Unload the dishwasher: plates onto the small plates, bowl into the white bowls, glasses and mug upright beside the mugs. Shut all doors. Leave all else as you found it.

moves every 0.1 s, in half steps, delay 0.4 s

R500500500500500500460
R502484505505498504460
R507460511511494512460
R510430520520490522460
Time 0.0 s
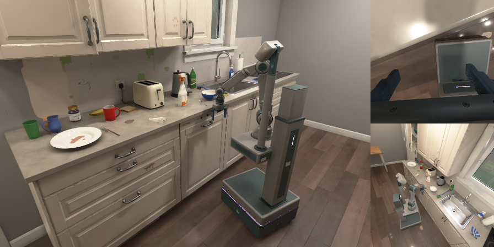C524 R564664653499600500588500547110e633555628

R513406530529488527460
R508390543535488533467
R504380556537486538500
R493380568539484541500
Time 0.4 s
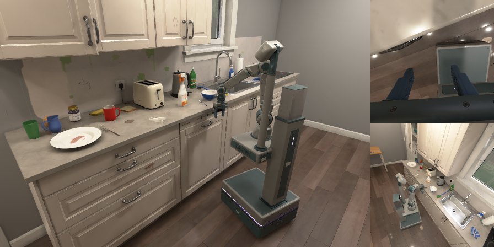C524 R565656655491599507586504551033e643554625

R486384576538484543500
R479388584535484544500
R477390591535484544500e547514504
R475390595539486541500
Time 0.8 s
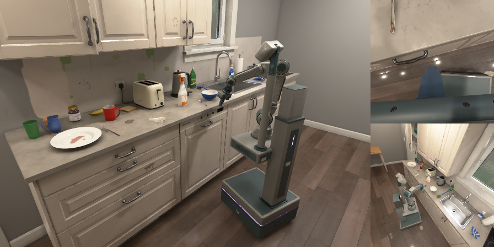C524 R566632666464588530578511561000e666556619

R475390595541490540500
R479390590545494541500
R484394583546498539500
R488398576546502537500
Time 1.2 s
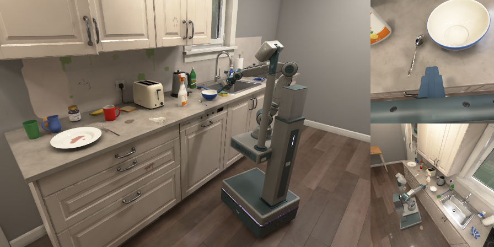C524 R562612682439567542568517572000e675559618

R491398573546506537500
R495400568546508539500
R498400565546510539500
R500408559542510538500
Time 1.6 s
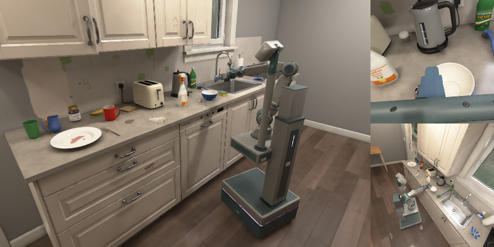C524 R558587702422527557561510579000e674558617

R503420552538508537500
R503438541530506529500
R502454530522506522500
R502472518514504515500
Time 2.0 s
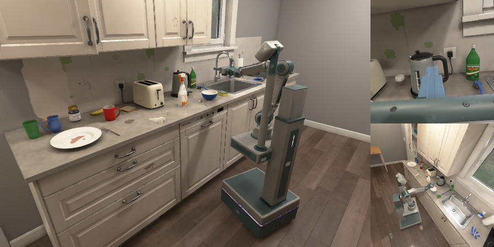C524 R558568713423491563563502577000e664556614

hold
hold
hold
hold
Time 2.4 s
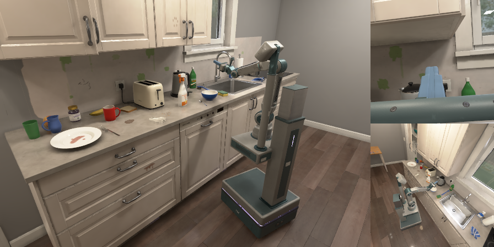C524 R558556721430465562566500575000e655555619

hold
R500498500
R500488500e497488501
R500472500e497470501
R500456500e499456502
R500450500e500454500
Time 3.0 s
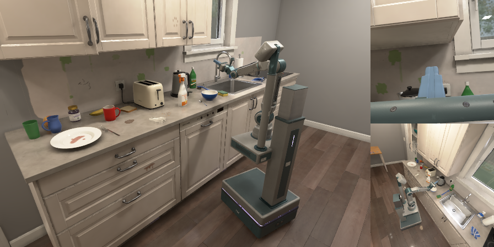C524 R558556721431463562566500575000e653554620

R500450500e500456500
R500458500e500456500
R500474500e499464504
R500490500
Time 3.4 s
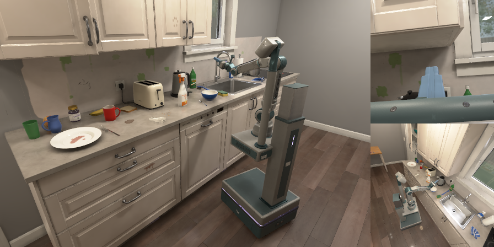C524 R558548721431463562566500575000e653547620

hold
hold
hold
hold
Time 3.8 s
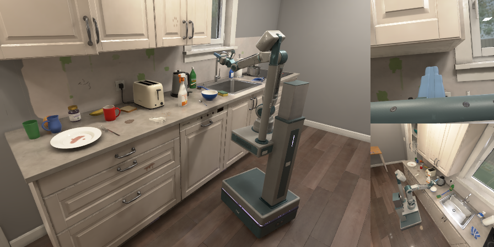C524 R558542721431463562566500575000e653540620

B499500499
B497500494
B493500487
B489500479
R502500501 B484500472
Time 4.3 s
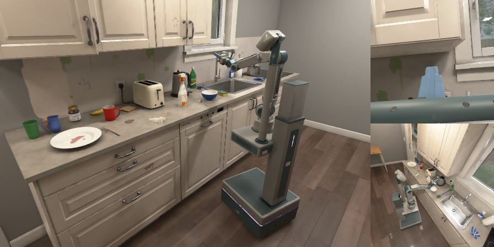C524 R558542721431463562566500575000e653540620

B480501465
R502500501 B477501458
B473501452
B470502447
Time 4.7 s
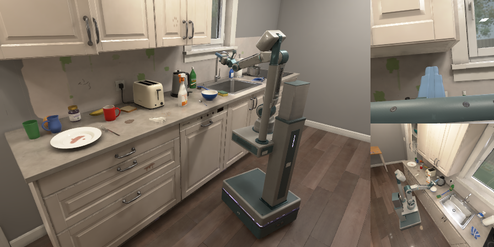C524 R564542722433463564569500572000e656540616

R503498499 B466502440
B464502435
B461502432
B458503427
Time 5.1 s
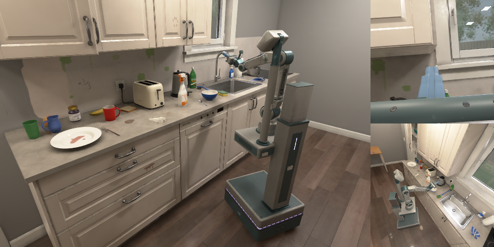C524 R580542724440463571577500564000e659540609

B456503422
B454504419
R500500500500502500500 B453504417
B451504415
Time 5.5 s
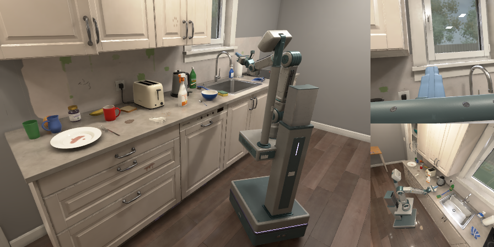C524 R608542722454463581587500549000e665540595

B451504415
B450504412
B450505411
B450505412
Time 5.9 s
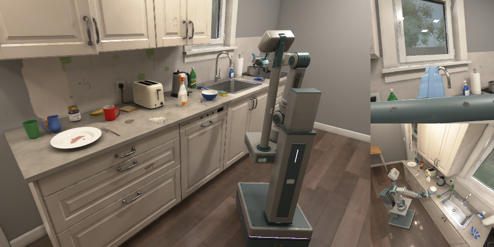C524 R647542710478463590597500524000e668540569

B450505414
B451504417
B452504418
B454504420
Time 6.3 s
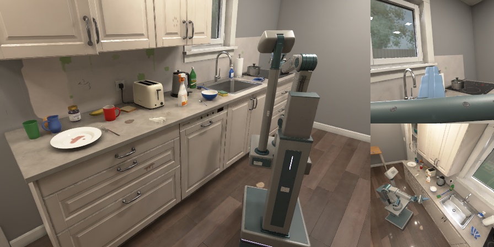C524 R680542689501463593600500498000e665540548

B456504422
B458504427
B460503432
B463503437
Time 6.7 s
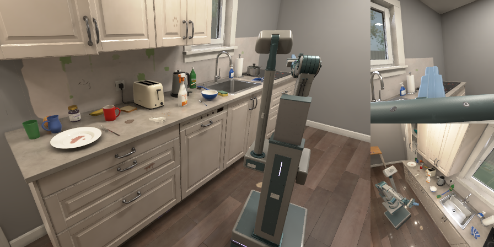C524 R705542661524463590597500474000e656540528

R499500502 B466503441
B469503446
B472502454
B476502461
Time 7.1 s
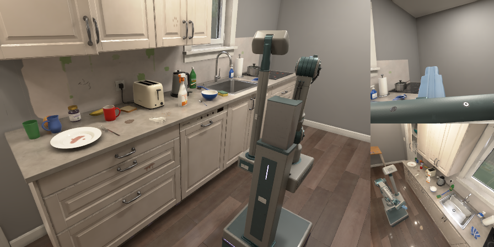C524 R720542636541463584590500456000e649540517

R499500502 B480502467
B484501473
B488501480
R499500502500498500500 B492501487
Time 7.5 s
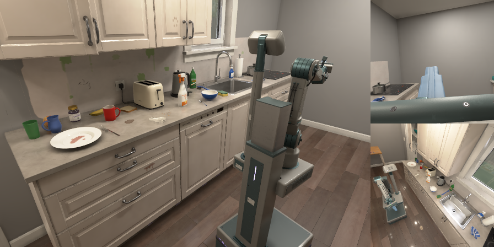C524 R729542612554463576581500442000e639540507

R499500502 B496501492
B497501499
B492501507
B484501517
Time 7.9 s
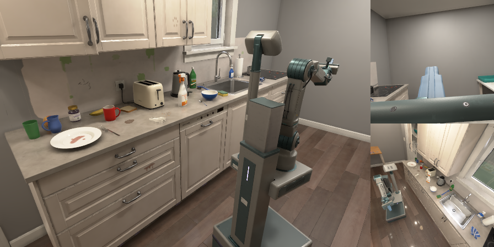C524 R731541599560463571576500435000e632540502

B475500531
R496498501 B467500546
B459498558
B452497567
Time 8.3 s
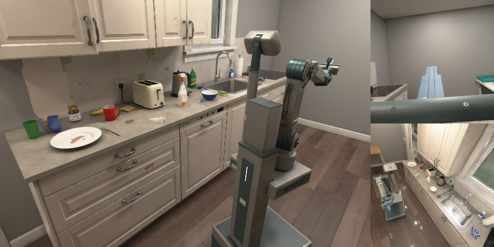C524 R730542598560463571576500436000e629540500

R498500499 B445496574
R498500499 B440495578
B435494583
B431493587
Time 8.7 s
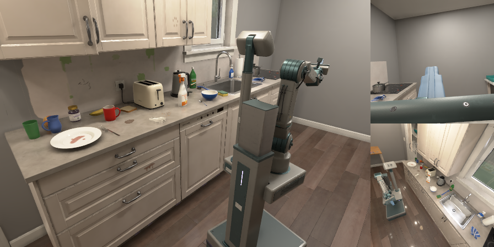C524 R711542601554463576581500442000e620540495

B428492588
B426492589
B425492587
R501500498 B425492584
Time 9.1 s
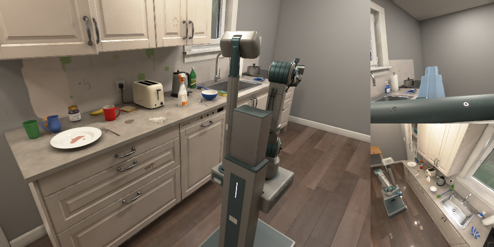C524 R668542603538463585591500460000e601540481

B426492583
B428492579
B431493574
B436494568
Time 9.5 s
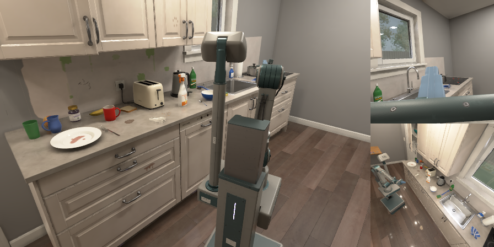C524 R610542592512463592599500487000e577540453

B441494563
R504500501 B446495557
B452496550
B460496540
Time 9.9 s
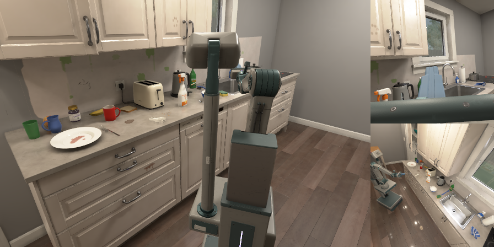C524 R565542569490463592599500510000e566540427

B468497532
B475498521
R503500503 B483498509
B492498501
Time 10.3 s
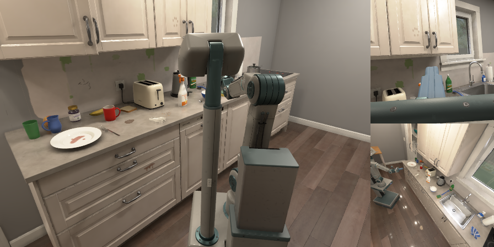C524 R536541546474463589596500528000e562540408

R503502503
hold
R500500500
hold
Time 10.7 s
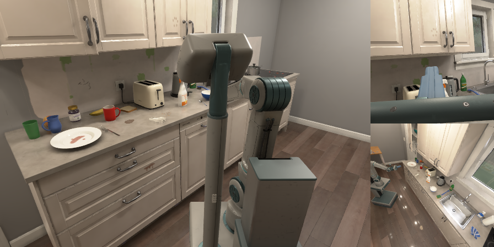C524 R526541535468463587594500534000e561540400

hold
hold
hold
hold
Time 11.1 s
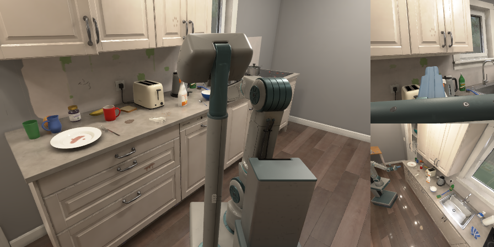C524 R527542535469463588594500533000e561540400

hold
B500500500
B502500503
B507500512
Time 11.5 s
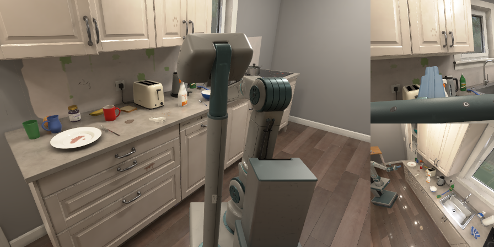C524 R527542535469463587594500534000e561540400

B513500525
B520501542
R497500501 B526502557
R496500501 B532503569
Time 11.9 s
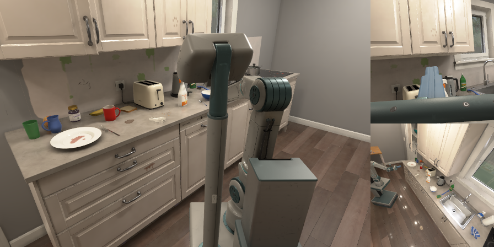C524 R526541535468463587594500534000e561540401

B536503579
B540504585
R500500500 B543505590
B545506593
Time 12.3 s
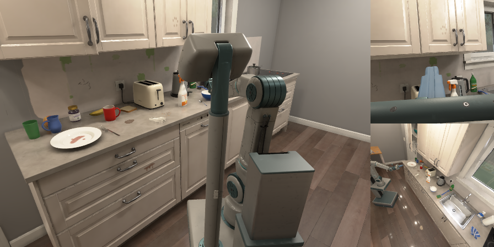C524 R510541541459463583590500545000e560540412

B546506592
B547506589
B546506585
B544506580
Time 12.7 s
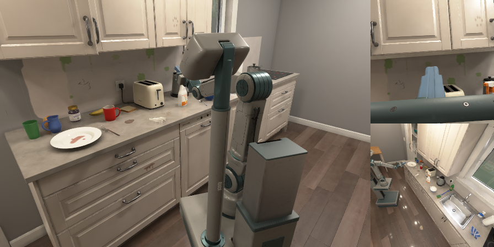C524 R475542543441463572577500564000e554540429

B540505573
B537505564
B532504554
B527504544
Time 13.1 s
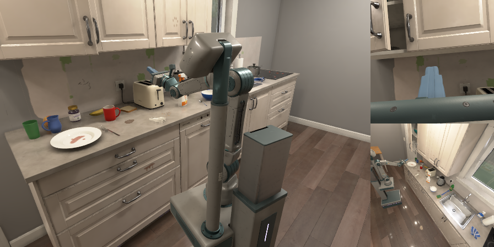C524 R439542537425463555559500581000e543540445

R502500501 B520503532
B514503522
B508503511
R504498501
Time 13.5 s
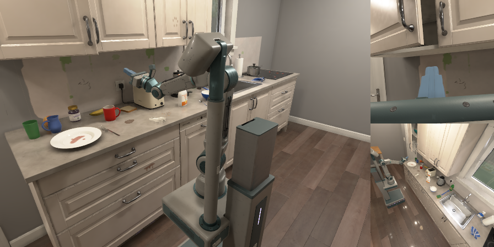C524 R414542528417463541544500590000e533540456

hold
hold
hold
hold
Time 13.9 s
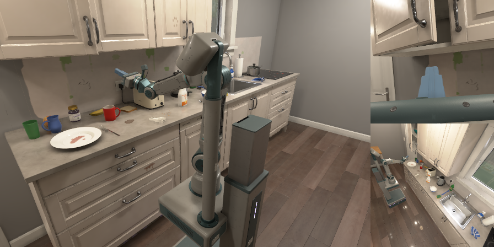C524 R408542526415463538540500591000e530540459

hold
hold
hold
hold
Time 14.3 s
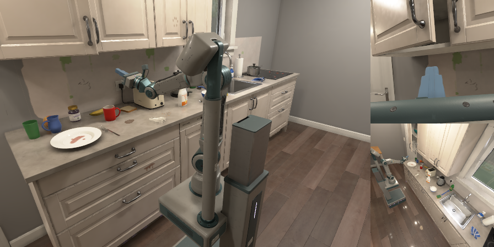C524 R409541526415463538541500591000e530540458

hold
R474482495501498503500 B500500500
R448464492502498505500
R421452489504496508500
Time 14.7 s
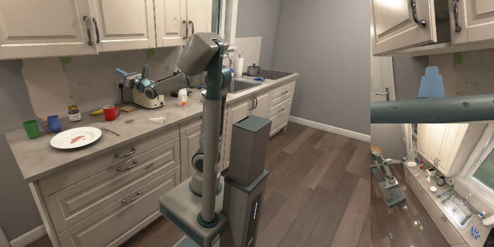C524 R408541526415463537540500592000e530540458

R414444487504496508500
R410438486503496510500
R410438484503496510500
R410440486503494510500
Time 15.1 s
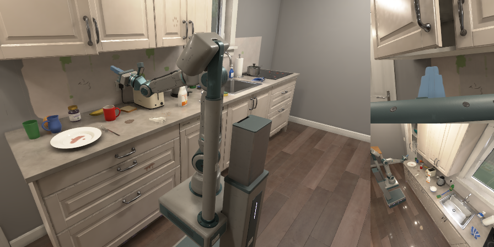C524 R401537525415461536539500592000e526540460

R414442487504494508500
R427454498504496506500
R444466510502498505500
R466482520
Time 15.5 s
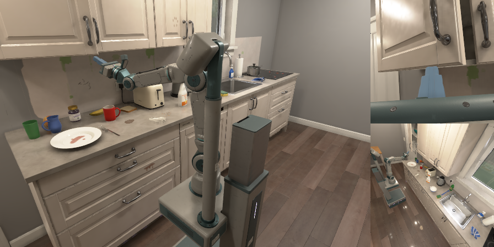C524 R380522521417453532536500593000e508541466

R482494521
R492498523
R489502526
R479500535
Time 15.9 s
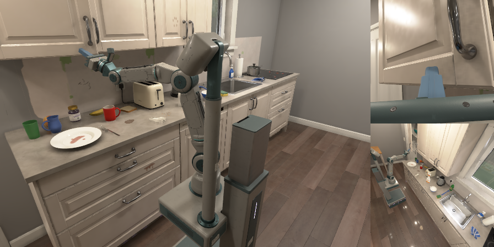C524 R368515522418450529534500594000e498543469

R471502547
R466502556
R461502556
R466500550
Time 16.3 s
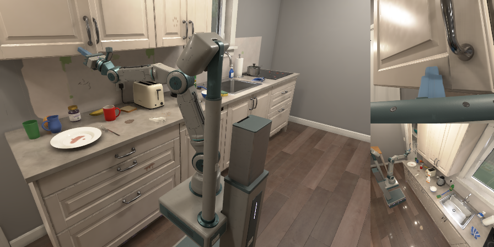C524 R366515527418450529534500594000e494545472

R469500540
R477498528
R483500517
R492500510
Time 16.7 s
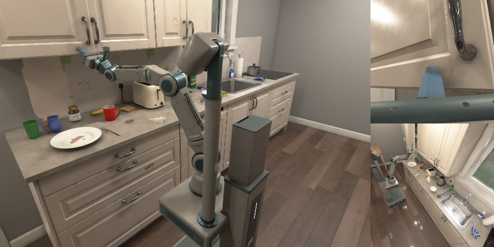C524 R357515539418450529534500594000e482551480

hold
hold
hold
R521504482
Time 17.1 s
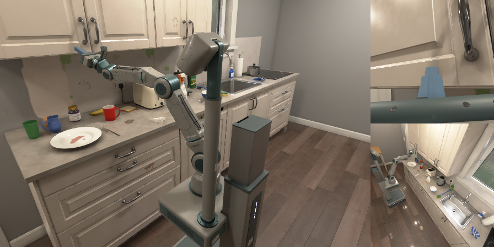C524 R354515544418450529534500594000e478554483

R547506463
R567502453
R571500461501500503535
R564494493501498503500
R559478525502498505500
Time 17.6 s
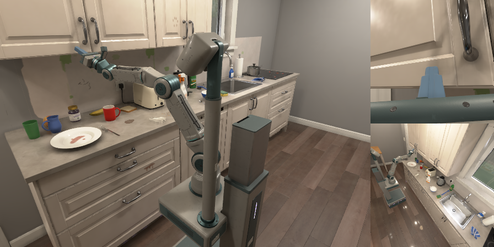C524 R355516543418450530534500594000e479553482

R554466559502498507500
R548458576502498507500
R547454584502496507500
R543454583504496508500
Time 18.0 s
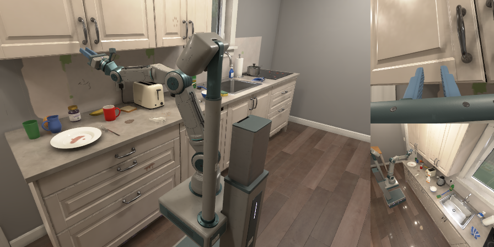C524 R370515536419449528533500594035e494545476

R530458572504498508500
R512460557
R487464538501500503500
R469466523
